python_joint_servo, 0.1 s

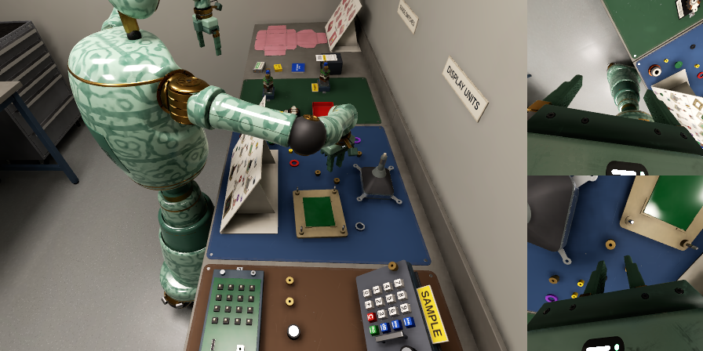R joints 82 68 -102 90 -117 80 -81, 435 -443 79, -1 0 -100, -99 15 1, 33. L joints 123 48 -104 117 145 -108 100, 390 205 337, 0 0 -100, 0 -100 0, 110. Torso joints 418. Base. Camera -249 -892 848, 43 55 -71, 75 -66 -5
right.servo_j([1.433, 1.190, -1.781, 1.568, -2.042, 1.395, -1.417])
right.gripper.move(0.033)
left.servo_j([2.144, 0.846, -1.817, 2.037, 2.531, -1.883, 1.750])
left.gripper.move(0.110)
torso.move(0.418)
base.move(0.000, 0.000, 0.000)

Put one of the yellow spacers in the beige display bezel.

right.servo_j([1.445, 1.043, -1.775, 1.410, -2.013, 1.411, -1.596])
right.gripper.move(0.028)
left.servo_j([2.144, 0.847, -1.817, 2.037, 2.531, -1.883, 1.748])
